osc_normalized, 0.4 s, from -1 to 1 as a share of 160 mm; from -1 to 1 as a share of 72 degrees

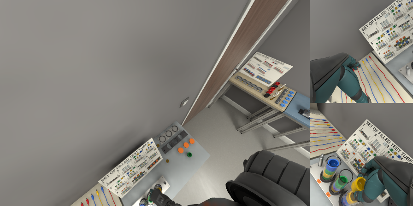R 107 25 176, 0 0 -100, 94 34 0, 33, tips 15 21 124, 24 69 126, 6 70 125, -10 43 56. L 82 368 243, 0 0 -100, -100 2 0, 96, tips 15 12 123, 21 -106 124, 4 -106 125, -13 -107 122. Base. Camera 217 -43 1057, 45 -34 -83, -60 -80 0

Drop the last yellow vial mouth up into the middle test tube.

[0.029, 0.256, -0.019, 0.000, 0.000, 0.000, 0.61, 0.006, 0.005, -0.003, 0.000, 0.000, 0.000, 0.000, 0.000, 0.000, 0.000, 0.000, 0.000, 0.000, 0.000, 0.000, 0.000, 0.000, 0.000, -1.00, 0.000, 0.000, 0.000, 0.000, 0.000, 0.000, 0.000, 0.000, 0.000, 0.000, 0.000, 0.000, 0.000, 0.000, 0.000]
